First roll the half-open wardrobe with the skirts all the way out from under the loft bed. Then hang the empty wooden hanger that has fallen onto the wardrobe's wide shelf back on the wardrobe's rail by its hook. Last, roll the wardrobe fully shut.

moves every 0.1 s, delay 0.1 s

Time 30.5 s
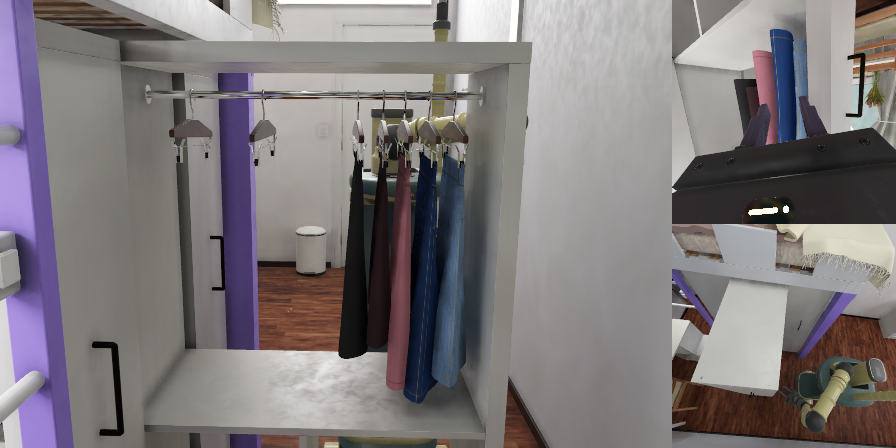C512 R579609620443535426582513444037e622513657

R544495473497510491500
R535493463499508492500
R526492456500506494500
R518492450501505496500
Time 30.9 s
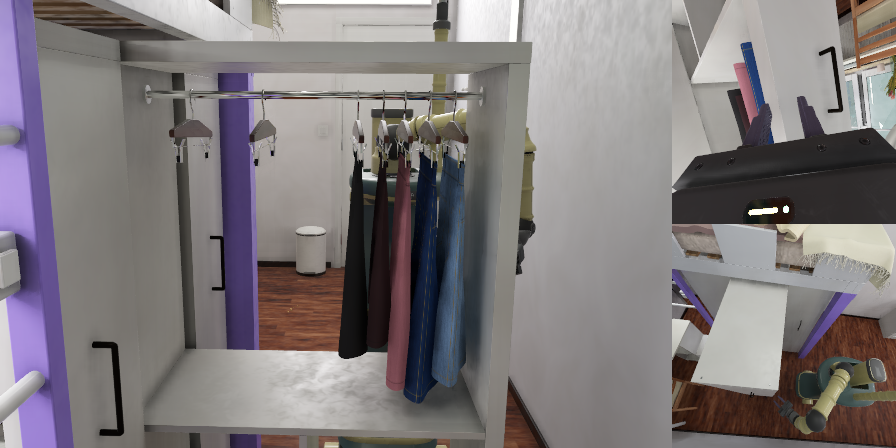C512 R596607607438540433574501432037e620508657

R513492448502505497500
R510492447503504497500
R509492448503504496500
R506494450503503497500
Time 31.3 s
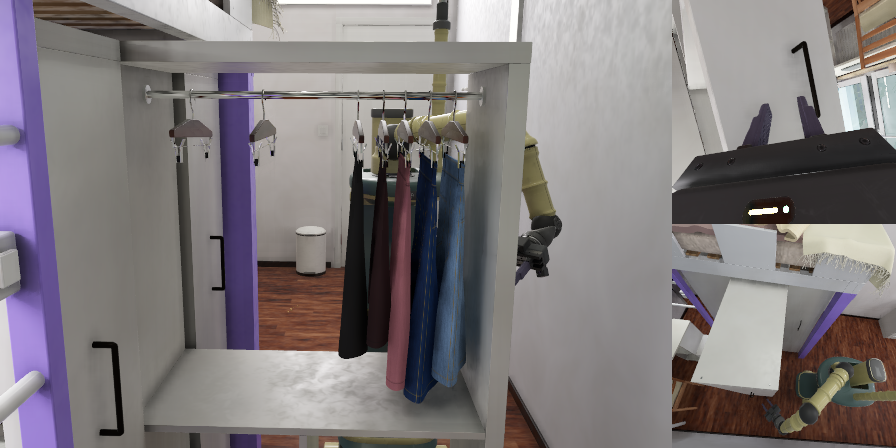C512 R602604585435546439568500427037e612510649

R501498453502503498500
R492504461501502498500
R485508470501501499500
R481510479
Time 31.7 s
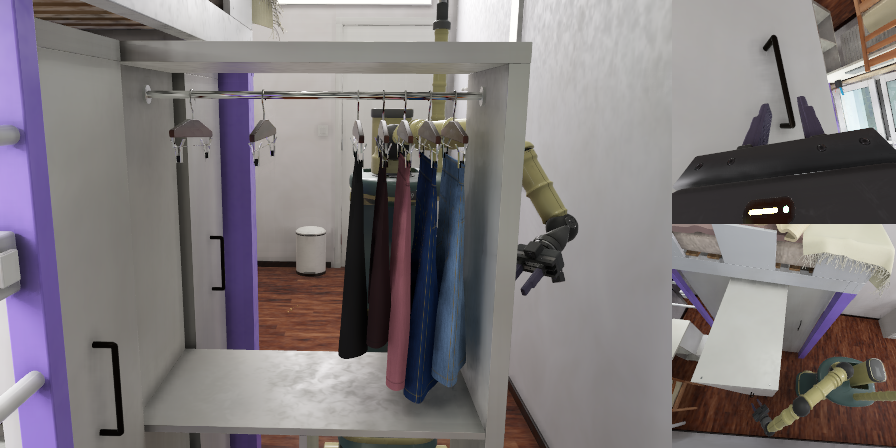C512 R601605566434550444565500424037e605518641

R482511485
R485510489
R487507492
hold
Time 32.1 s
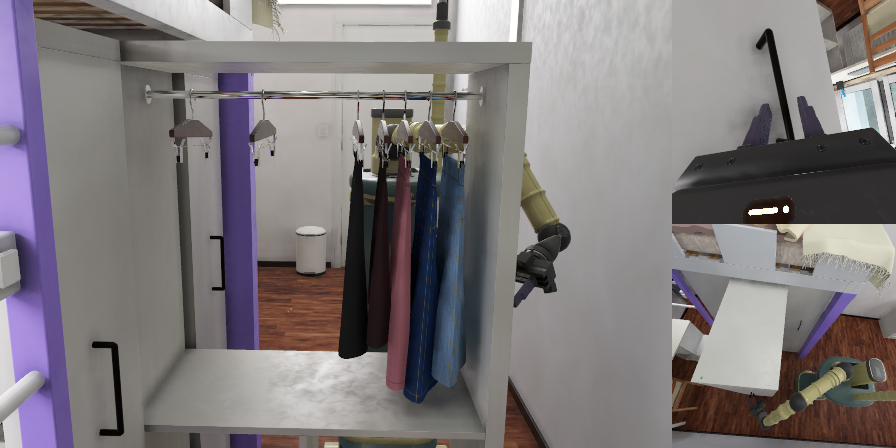C512 R594609560434550444565500424037e600524637

R498501499
hold
R500499501500500500463
hold
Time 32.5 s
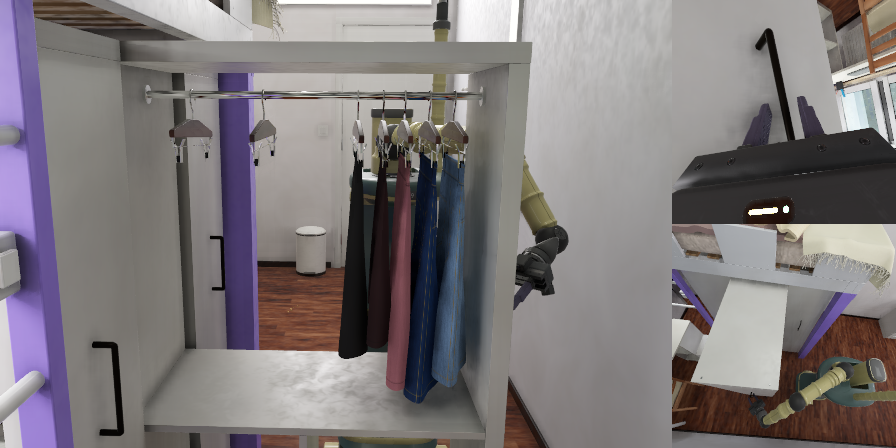C512 R593609560434550444565500424033e600525637

R499500500
R498500500
hold
hold
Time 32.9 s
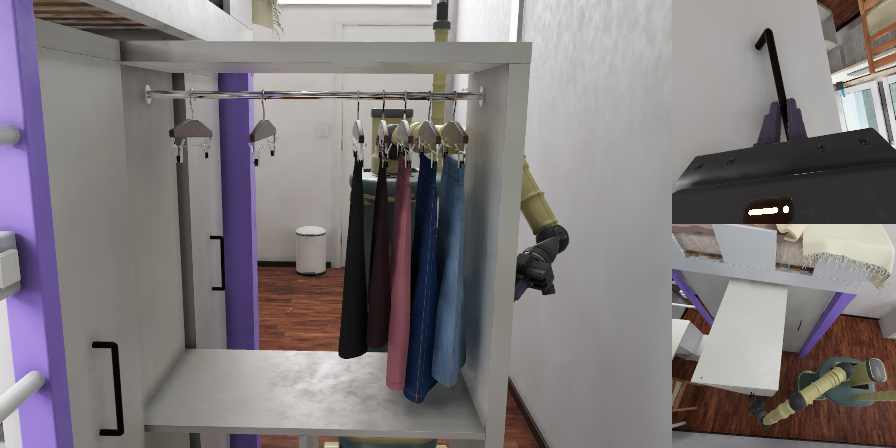C512 R593609560434550444565500424011e600525637

R496500500
R493500500
R488500500
R480500501
R471500501
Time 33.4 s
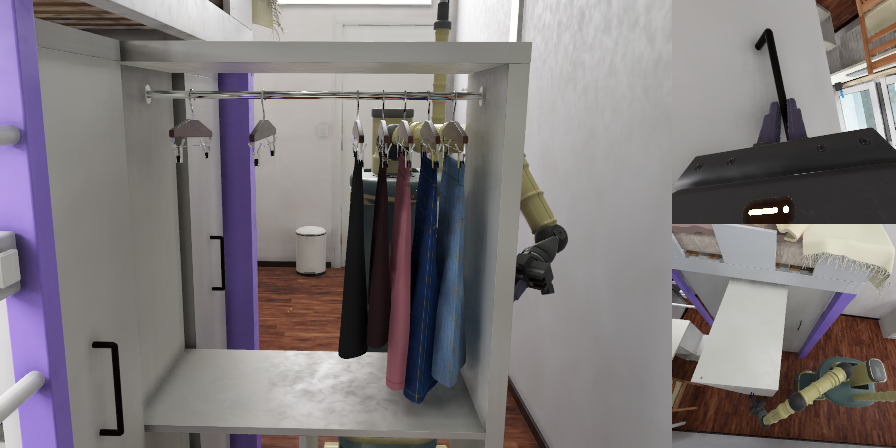C512 R593609560435551443566500425011e599523637

R462500501
R455500502
R450500502
R447500502
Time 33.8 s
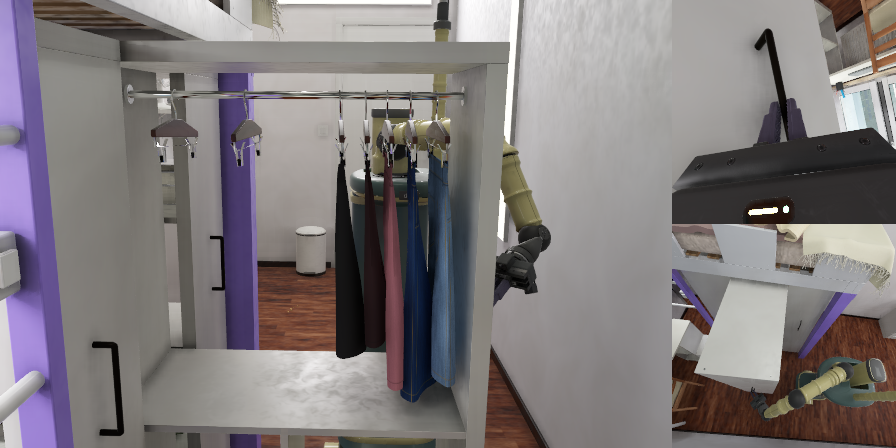C512 R582609560436551442567500426011e595519635

R441500501499502500500
R430500502
R428500502
R433500502
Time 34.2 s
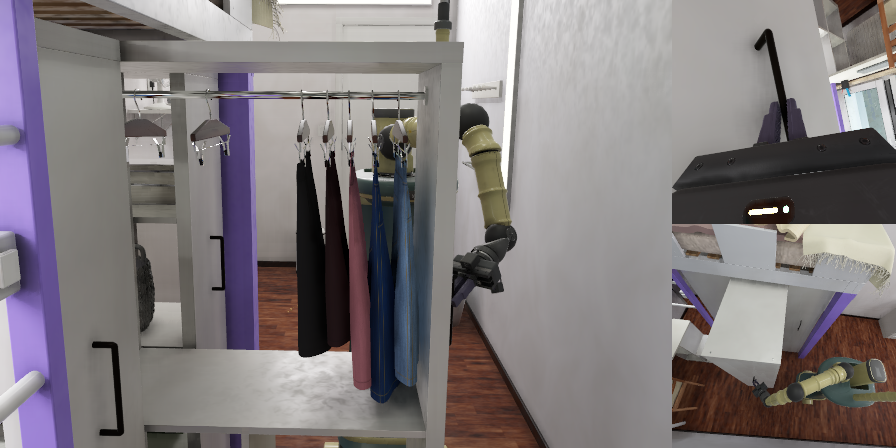C512 R560609562436551442567500426011e587512632

R440501502
R444501501
R444501501
R440501501
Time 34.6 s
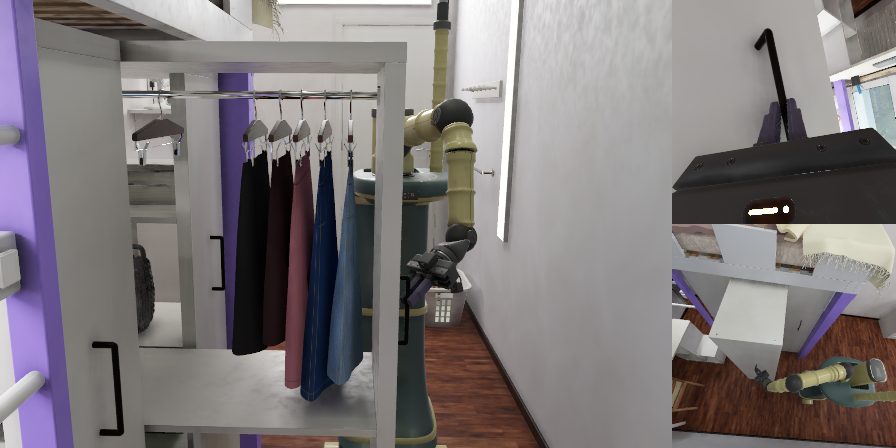C512 R536609563435550443566500425011e576510629

R436501501
R432501501
R431501501
R432501500
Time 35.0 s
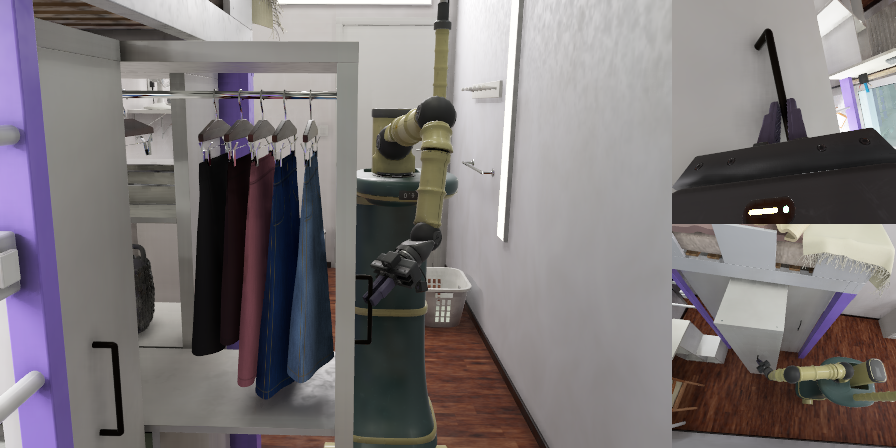C512 R515609564436550443567500425011e564508626

R434501501
R436501501
R437501501
R437501501
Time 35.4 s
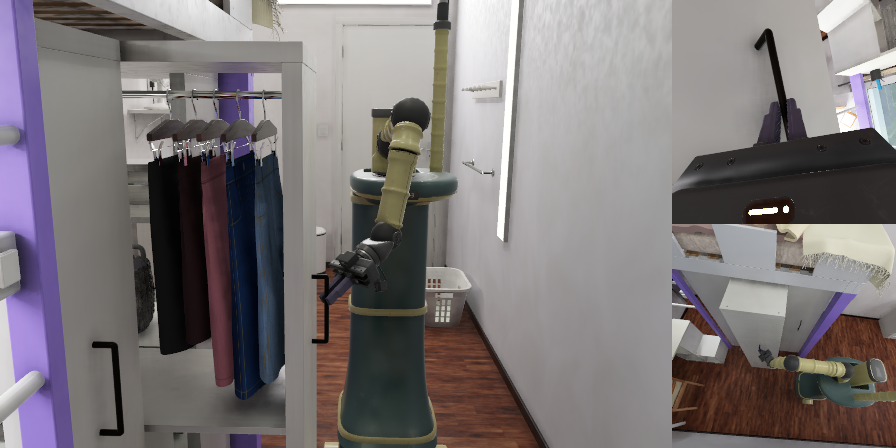C512 R490609566435550443566500425011e548509626

R437501500
R436501500
R437500500
R438500500
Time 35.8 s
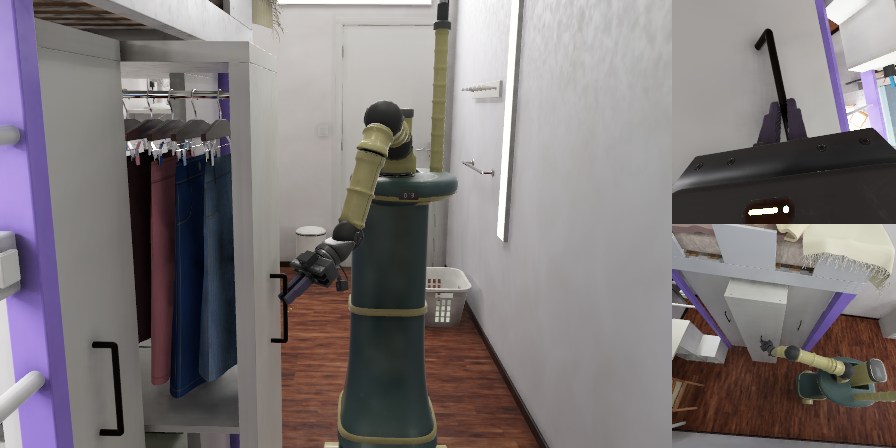C512 R467609567435551443566500425011e531511627

R439500500
R440500500
R443500500
R447500501
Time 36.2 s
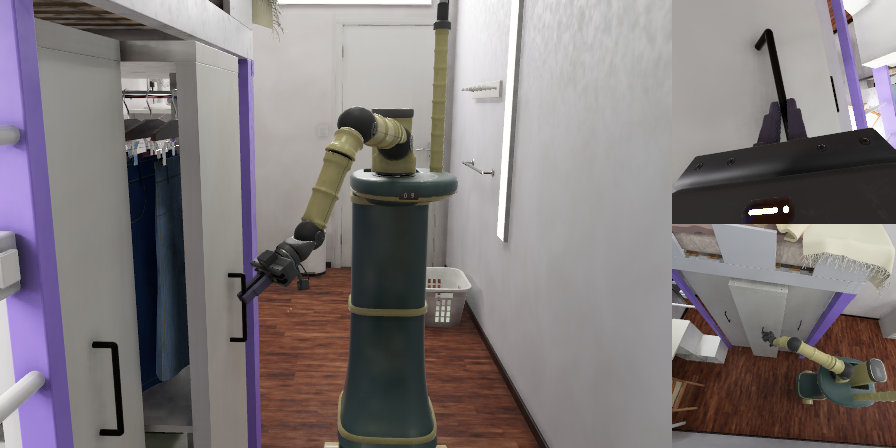C512 R443609568435551444566501425011e514515631

R453500501
R460500500498501500500
R467499500
R473499500
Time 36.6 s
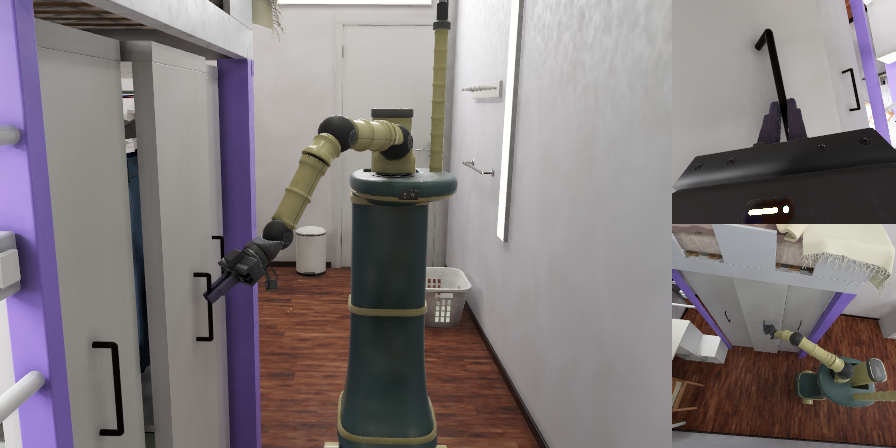C512 R425609569435551444565501424011e502521636

R480499500
R484499500
R488499500
R490499500
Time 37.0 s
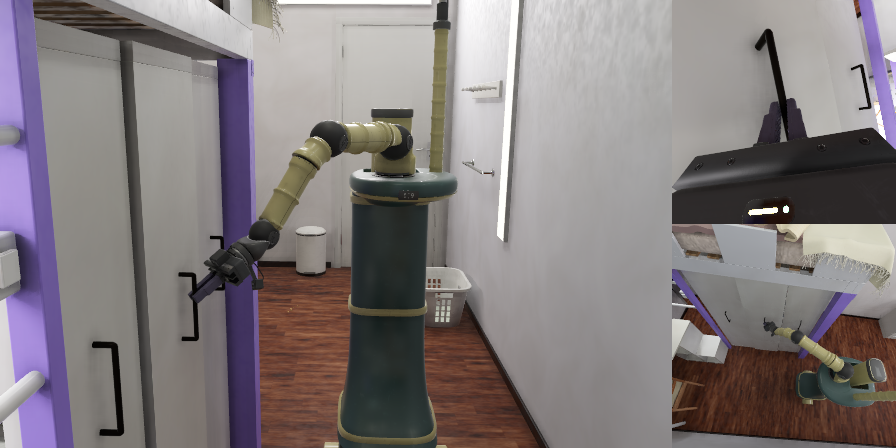C512 R418609569435551444565501424011e497524639

R490499500
R490499500
R489499500
R488499500
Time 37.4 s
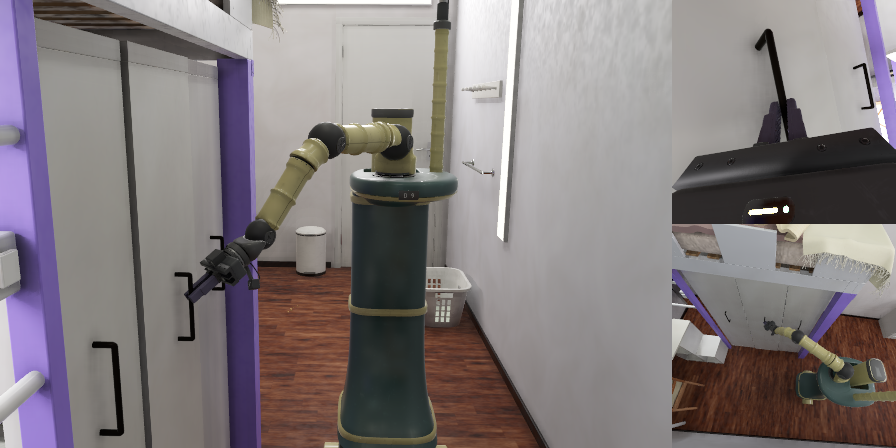C512 R416609569435552444566501424011e495525640

R488499500
R489499500
R490499500
R490499500499501501500
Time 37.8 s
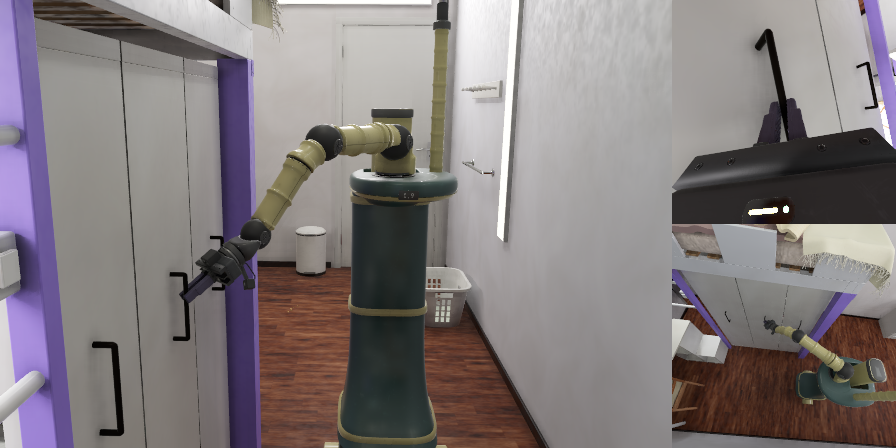C512 R413610569435552444566501425011e493526641

R487499501
R485499501
hold
hold
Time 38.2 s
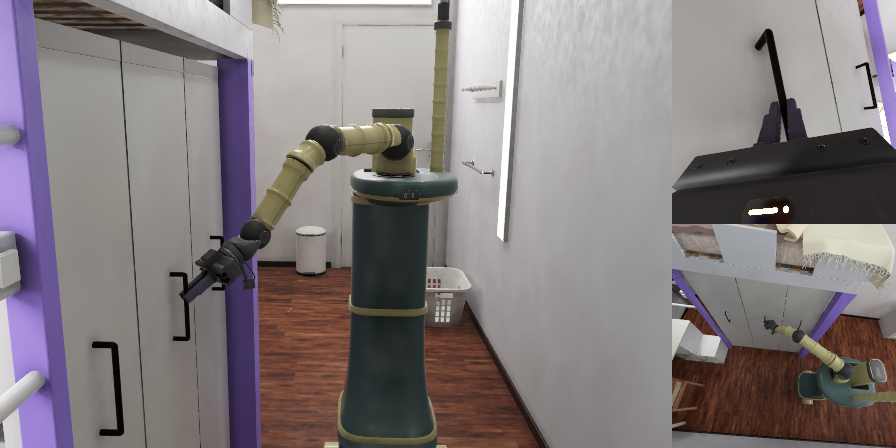C512 R413610569436552443566501425011e493527641

hold
hold
hold
hold
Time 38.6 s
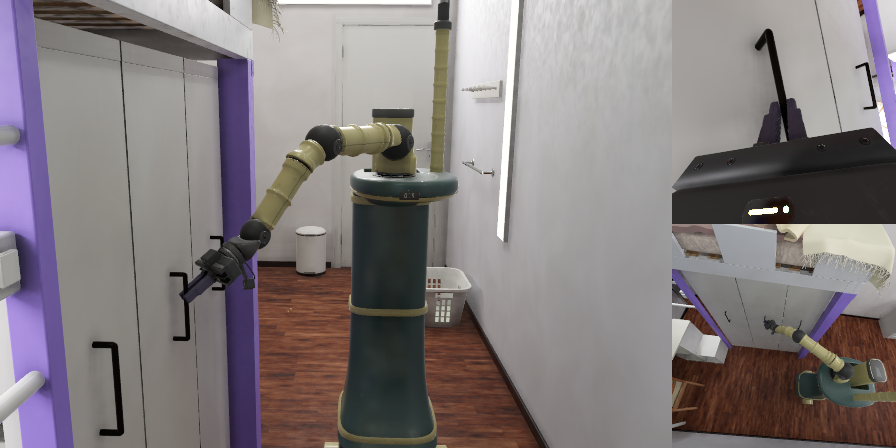C512 R413610569436552443566501425011e492527641

hold
hold
hold
hold
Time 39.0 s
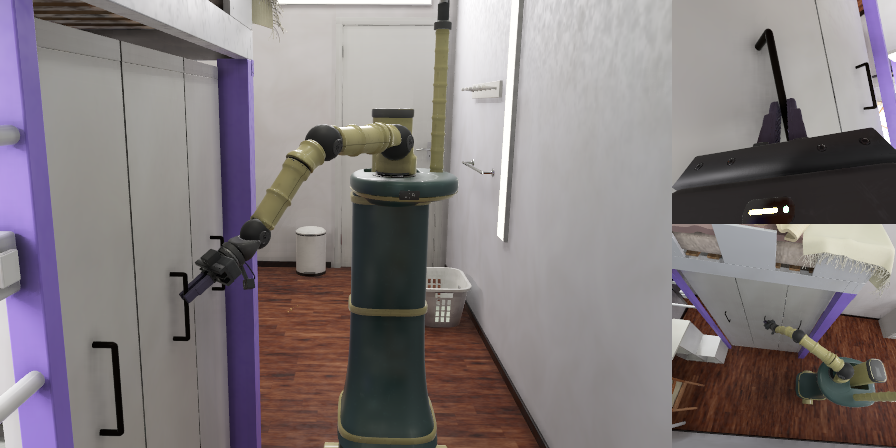C512 R413610569436552444566501425011e492527641

hold
R484499502
R484499501
R487499498
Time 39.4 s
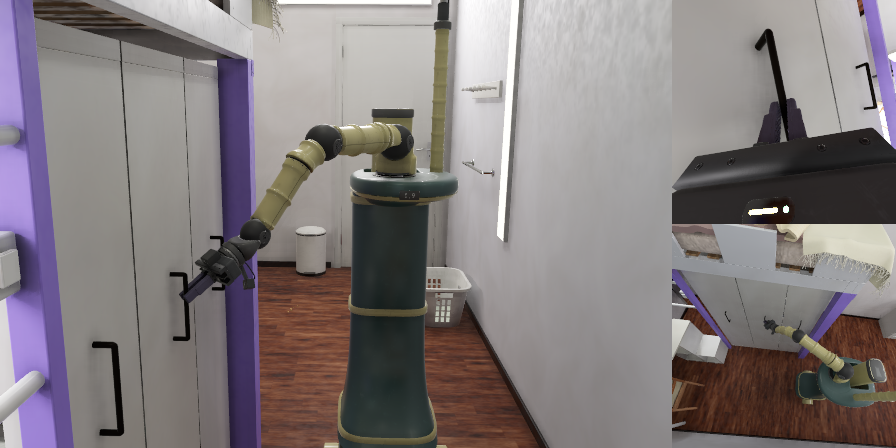C512 R413610569436552444566501425011e492527641

R485499500
R486499504498502501525
R492499504
R499500503
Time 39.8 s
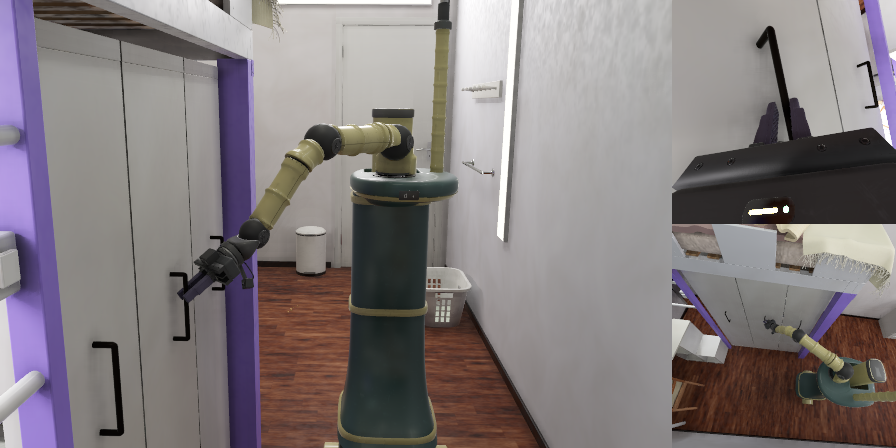C512 R411609570435551444566500425028e492526642

R503501501500501500500
R506499501
R510496503
R517490509500500500504
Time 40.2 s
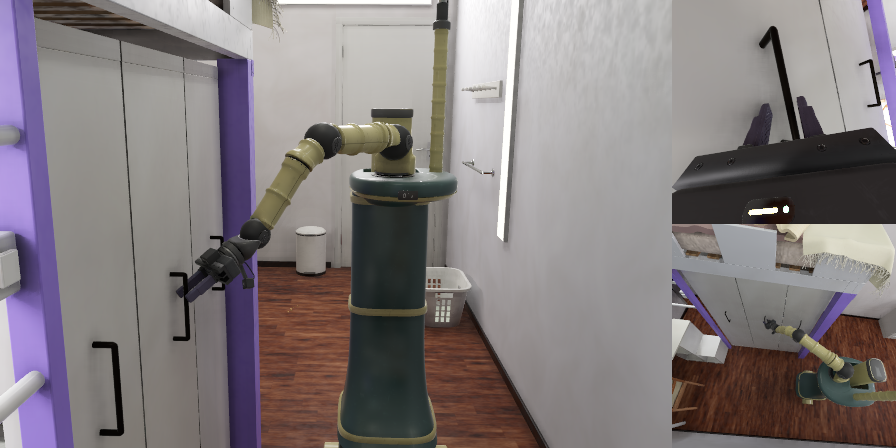C512 R413609571434551444565500424036e493526641

R525483516
R532479522500500500517
R534476526
R532477526500500500511
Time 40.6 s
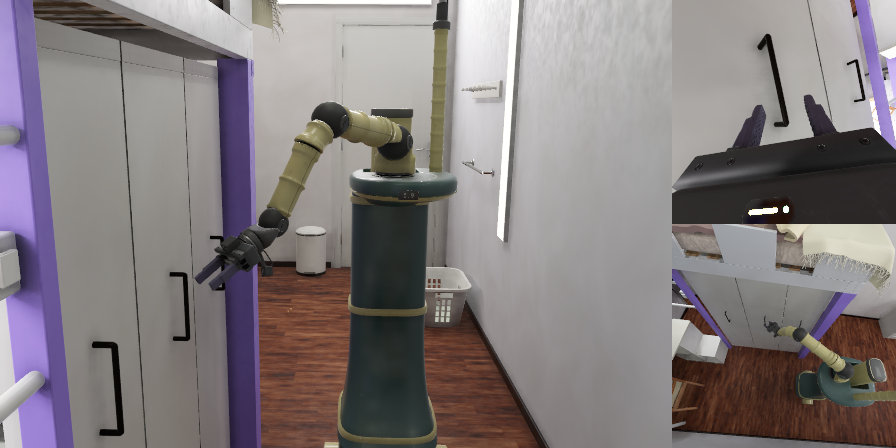C512 R425602578435550444565500424054e498512640

R528480523
R523484519500500499505
R517489513
R510494507
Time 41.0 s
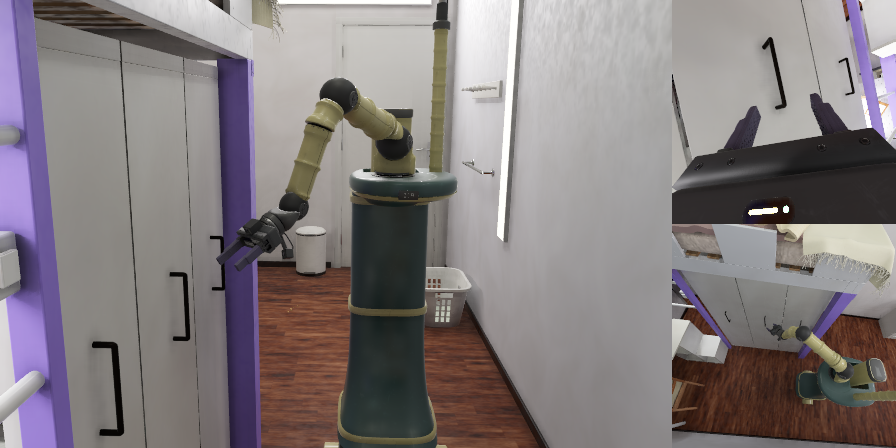C512 R436594586435551444565500424070e503496642

R504497502
hold
hold
R501500500
hold
